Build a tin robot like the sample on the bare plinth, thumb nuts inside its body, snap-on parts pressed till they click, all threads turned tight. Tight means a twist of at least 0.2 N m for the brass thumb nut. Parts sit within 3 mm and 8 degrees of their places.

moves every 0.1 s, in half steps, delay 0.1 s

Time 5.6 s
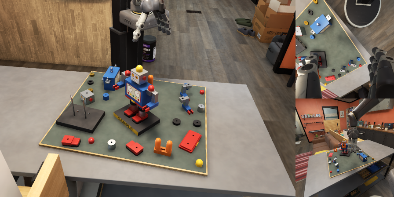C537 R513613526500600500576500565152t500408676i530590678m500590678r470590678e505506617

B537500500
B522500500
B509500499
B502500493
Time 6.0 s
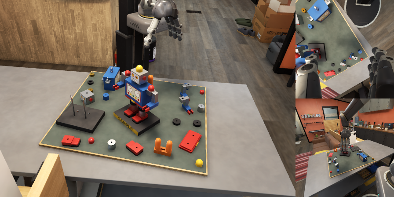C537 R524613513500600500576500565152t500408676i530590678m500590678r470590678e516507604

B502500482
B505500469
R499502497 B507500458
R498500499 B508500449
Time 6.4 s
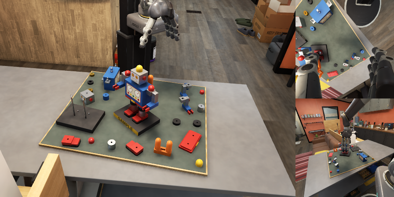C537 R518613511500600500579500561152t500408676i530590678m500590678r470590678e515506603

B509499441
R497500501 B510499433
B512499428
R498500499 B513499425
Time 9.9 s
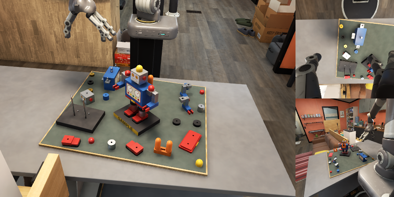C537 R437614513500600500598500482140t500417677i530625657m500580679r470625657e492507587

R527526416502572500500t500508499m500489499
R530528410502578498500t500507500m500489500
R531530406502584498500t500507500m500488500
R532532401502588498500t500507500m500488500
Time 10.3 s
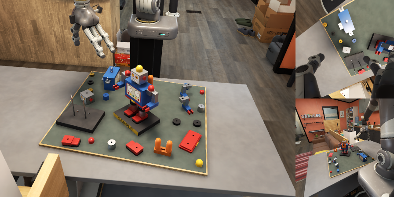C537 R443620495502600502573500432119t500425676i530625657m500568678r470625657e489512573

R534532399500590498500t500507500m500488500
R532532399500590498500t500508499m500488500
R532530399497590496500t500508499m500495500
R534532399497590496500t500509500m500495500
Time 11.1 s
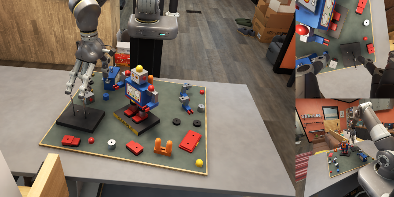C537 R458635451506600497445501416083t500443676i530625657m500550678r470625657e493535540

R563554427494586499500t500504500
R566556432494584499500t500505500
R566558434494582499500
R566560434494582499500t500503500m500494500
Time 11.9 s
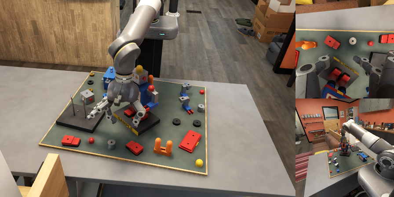C537 R487660421497599489404500529062t500453676i530623658m500538677r470623658e515563521

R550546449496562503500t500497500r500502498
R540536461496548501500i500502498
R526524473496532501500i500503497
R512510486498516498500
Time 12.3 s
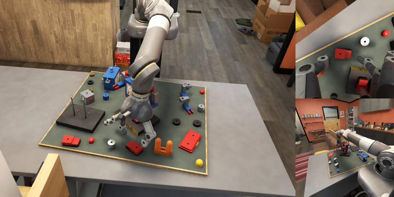C537 R497669411490599491425499566076t500449676i530622659m500548678r470623659e518584515

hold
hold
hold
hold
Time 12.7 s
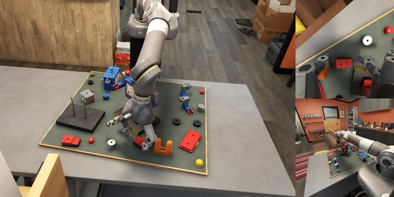C537 R498670410491599490428500569076t500449676i530622659m500548678r470623659e516589514

hold
hold
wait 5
R486498500498496502500
R470496503498492502500
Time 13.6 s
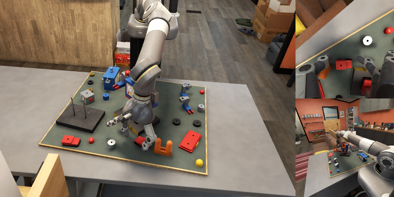C537 R498670410491599490427500569076t500449676i530622659m500548678r470623659e516589514

R447494509496484503500
R423494511494476503500
R403494514493472505500
R389498515493468505500e467460508
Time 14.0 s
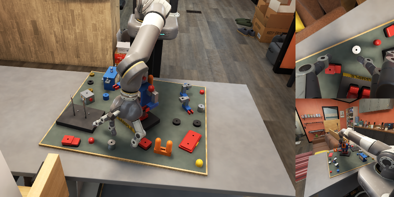C537 R484669412490598485418500557076t500449676i530622659m500548678r470623659e515581515

R385500515493468505500
R383502514493468505500
R383504514490468504500
R383504514490468502500
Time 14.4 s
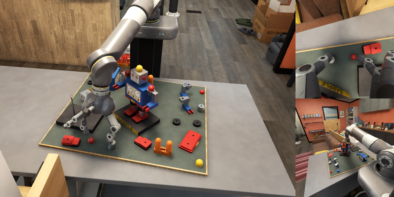C537 R458669415491597477406499535076t500449676i530622659m500548678r470623659e505574517

R397502513492472501500
R413502511492476501500
R438502506494482501500
R462502504496490501500
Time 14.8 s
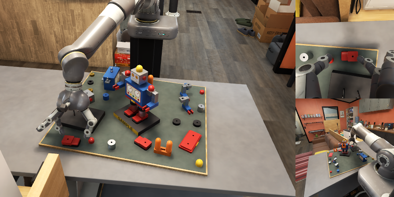C537 R437670417496595470401500515076t500449676i530622659m500548678r470623659e488573519

R484502503
R496500501
hold
hold
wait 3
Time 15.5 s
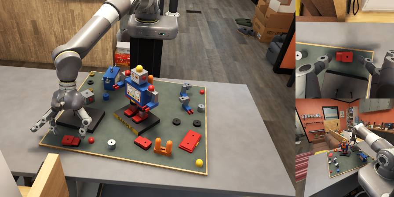C537 R434670417496595469401500512076t500449676i530622659m500548678r470623659e484574520

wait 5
R502506502
R502516502
R502528502500498500500
R500534500
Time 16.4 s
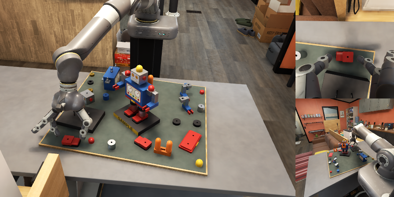C537 R434673418496595469401500512076t500449676i530622659m500548678r470623659e484575520

R500534500
R500530502
R500522502
R500512500
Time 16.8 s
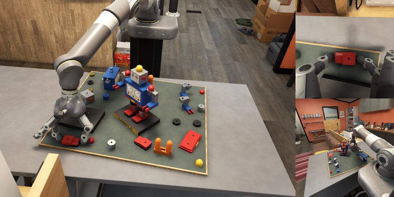C537 R434680418497595469401500511076t500449676i530622659m500548678r470623659e483578519

hold
R500510500502500500500m500501501
hold
hold
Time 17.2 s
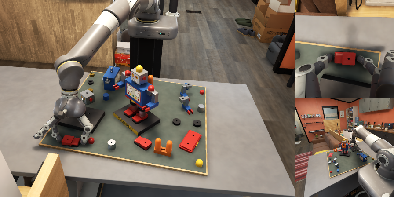C537 R434680418496595469401500511076t500449676i530622659m500548678r470623659e483579519

R502506500m500502501
R500502500
R500500500
hold
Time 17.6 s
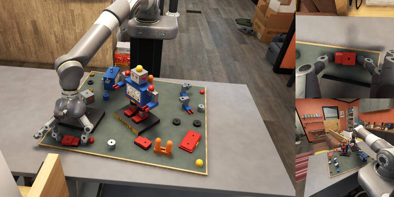C537 R434680418496595470401500511077t500449676i530622659m500549678r470623659e483579519

hold
Rt500504500i500503498m500497500r500502498
Rt500505500m500495500
Rt500505500
Rt500505500m500495500
Rt500505500m500495500
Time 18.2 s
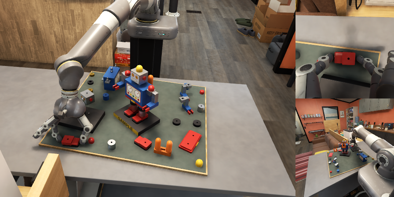C537 R434680418496595470401500511071t500452676i530624657m500547678r470622659e483579519

Rt500505500m500495500
Rt500505500m500495500
Rt500505500m500495500
Rt500505500m500495500
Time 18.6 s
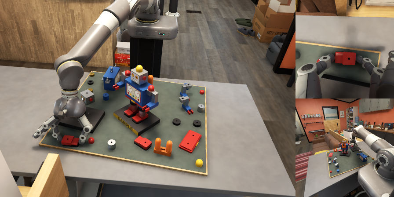C537 R434680418496595470401500511064t500457676i530625657m500544678r470622659e483579519

Rt500501500m500495500
Rt500504499i500498502m500492498r500502498
Rt500509498i500494506m500484497r500498502
Rt500514497i500493506m500478495r500494505
Rt500514497i500492506r500492506
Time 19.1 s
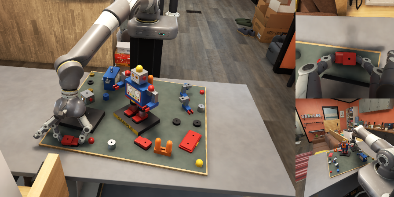C537 R434680418497595470401500511059t500459676i530622660m500542678r470620661e483579519

Rt500515497i500492506m500478495r500492506
Ri500492506r500494504
Ri500492505r500498501
R498490502500496500500i500492505
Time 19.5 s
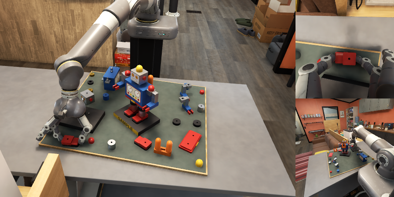C537 R434680418497595470401500511058t500460676i530612667m500541678r470607671e483579519

R495476507500490500500i500492505r500502498
R488454516500476500500i500492505
R482438527500462500500i500492504
R474422539500448500500
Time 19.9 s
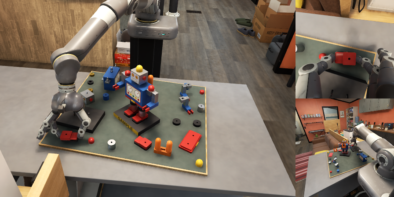C537 R433673420500595469400500498058t500460676i530602673m500541678r470602674e481575520

R469412548500436500500
R468410550500428500500i500496502
R468412550502426500500
R470416552502428500500
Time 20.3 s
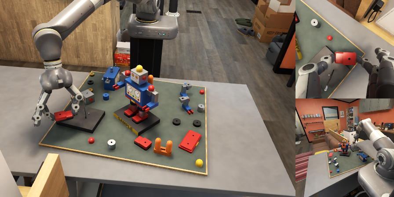C537 R427654430514595472413498450058t500460676i530596676m500541678r470602674e472563528

R479426556502432498500
R496448561504436497500
R513472565504442499500
R527498564502452500500
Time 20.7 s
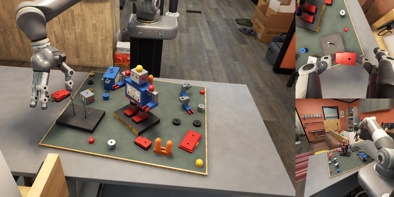C537 R424640443525595483448498414058t500460676i530594677m500541678r470602674e463560534

R532512558502464500500
R525516542504476497500
R516514524504486497500
R508508509502494500500
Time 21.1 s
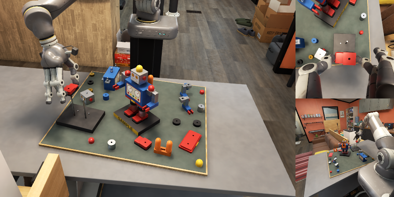C537 R430642454529595490470499404058t500460676i530594677m500541678r470602674e465551538

hold
hold
R500500500
hold
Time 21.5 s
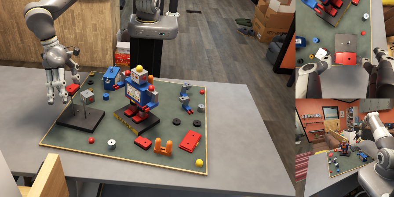C537 R430643455529595491472500404058t500460676i530594677m500541678r470602674e465550539

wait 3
R500502500
R500504500500502500500
R500508500
R500510500500502500500
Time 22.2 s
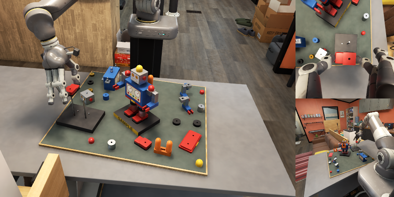C537 R430643455529595491471500404058t500460676i530594677m500541678r470602674e465550538

R500510500
R500510500
R500510500
R500508500
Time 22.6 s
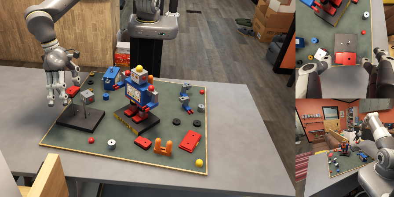C537 R430646455529595491470500404058t500460676i530594677m500541678r470602674e465551538

R500504500
R500502500
hold
hold
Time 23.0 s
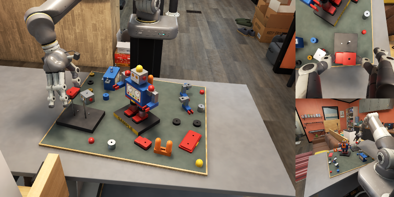C537 R430647455529595491470500404058t500460676i530594677m500541678r470602674e465551538

hold
R500502500
R500506500
R500510500
R500512502
R500510502
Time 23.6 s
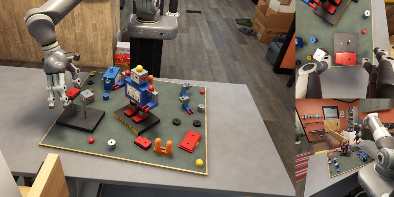C537 R430648455529595491470500404058t500460676i530594677m500541678r470602674e465552538

R500508500
hold
hold
hold
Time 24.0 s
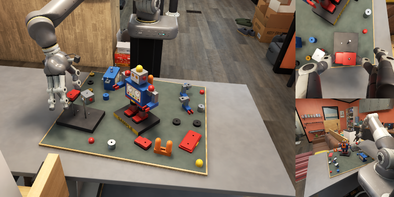C537 R430650455529595491470500404058t500460676i530594677m500541678r470602674e464553537

R502506500
R502516500
R500532500e503514491
R500544500
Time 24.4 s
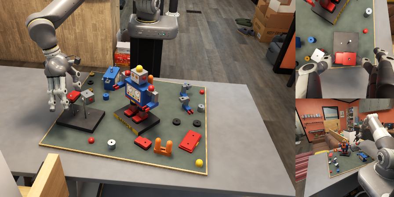C537 R430653455529595491470500404058t500460676i530594677m500541678r470602674e464553537

R500554500
R500560502
R500558502
R500554500
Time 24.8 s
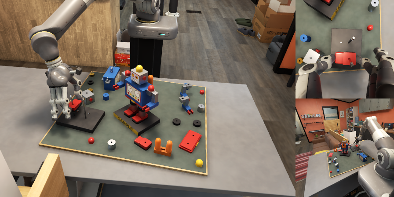C537 R430665455529595491471500404058t500460676i530594677m500541678r470602674e463559535

R500542500
R500530500
R500516500
R500506500
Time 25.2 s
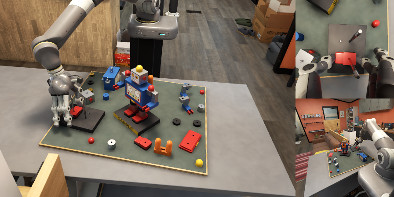C537 R430674455529595491471500404058t500460676i530594677m500541678r470602674e462563533

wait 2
R500504500t500508499m500489499r500503498
Rt500501500m500499500r500501500
Rt500498500m500501500
Rt500497500m500502500
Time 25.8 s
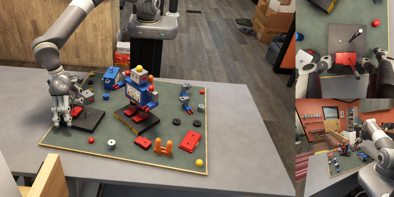C537 R430674455529595491470500404060t500460676i530594677m500543678r470601674e462564533

Rt500496500m500503500
Rt500490500i500509496m500508500r500507496
Rt500488500i500517491m500509500r500513491
Rt500487500i500518489m500509500r500511492
Rt500490500i500514490m500507500r500510493
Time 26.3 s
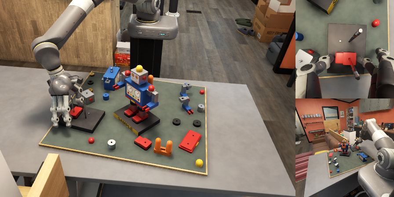C537 R430674455529595491470500404072t500453676i530602673m500548678r470608670e462564533

Rt500493500i500513490r500511491
Rt500499500i500512491r500510492
Rt500503500r500507494
Rt500504500
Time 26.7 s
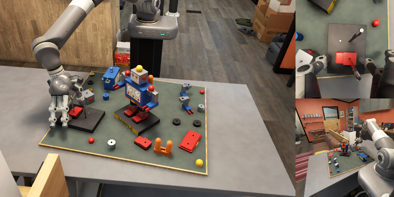C537 R430674455529595490470499404085t500444676i530620661m500552678r470621660e462564533

Rt500504500i500501499r500501499
hold
Rm500502501r500502498
R504496497t500500501m500499501
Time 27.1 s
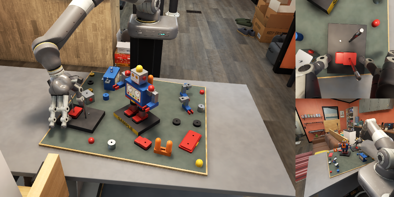C537 R430674455529595490470499404082t500447676i530623659m500553678r470623659e462563533

R509488494502502500500t500506500i500501499m500490500r500500499
R524476486501504504500t500514499i500497502m500478498r500497502
R543462477499506506500t500522497i500494505m500468494r500494505
R561452467500508510500t500496500i500505496m500506500r500503497
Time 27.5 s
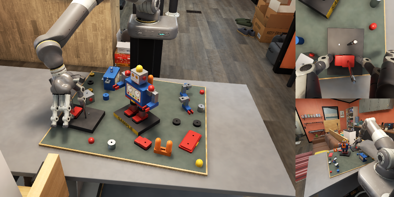C537 R434670452527596490468499405061t500455676i530619662m500539677r470617663e464561533

R576450457500510512500t500490501i500504497m500516502r500510491
R587448451498510514500i500505496
R591448448498510514500i500505496
R591448448498510514500r500505496
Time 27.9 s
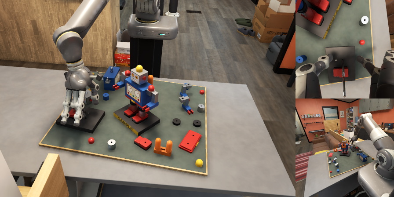C537 R451659443517598487461495408075t500450676i530620661m500548678r470621661e478552532

R591450448500510514500r500505496
R591448450501512516500i500503497
R591448450501512516500r500501499
R593450450501512516500i500503497r500501499
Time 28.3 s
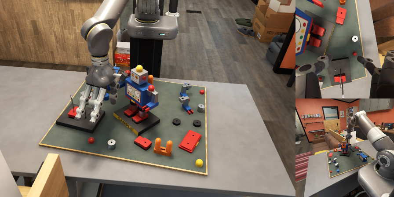C537 R471648431505599486454490412077t500449676i530622659m500549678r470624657e496547530

R596456454501512518500
R600458455502512522500i500504496
R603460459502514524500
R595472462502514524500
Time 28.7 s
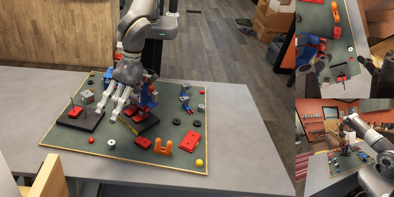C537 R492637421489599487447483417077t500449676i530622659m500549678r470624658e513551527

R582488468504512522500i500504496
R565512475503510518500i500503497
R546544482502508512500
R527574489501504506500
